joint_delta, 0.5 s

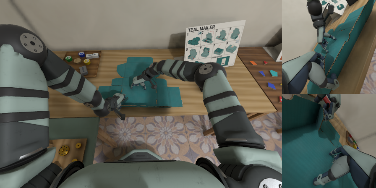R joints 92 8 49 61 14 -32 -99, 560 8 12, 2 1 -100, 8 100 1, 55, tips 13 -7 104, 12 83 105, 6 37 57, -9 35 50. L joints 122 9 19 130 5 47 -22, 428 101 45, 10 -4 -99, -93 34 -11, 21, tips 13 -16 91, 14 -62 92, 5 -37 62, -8 -34 55. Torso joints 725. Base. Head -1 58. Camera 118 -2 644, 53 -1 -85, -2 -100 0

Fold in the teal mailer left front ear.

R480493493481498497494485t500516502i501487501m500501496r500501498 L485504497493452502434495t500499499i501506498m500500497r500500498 T499 B500500500 E500500
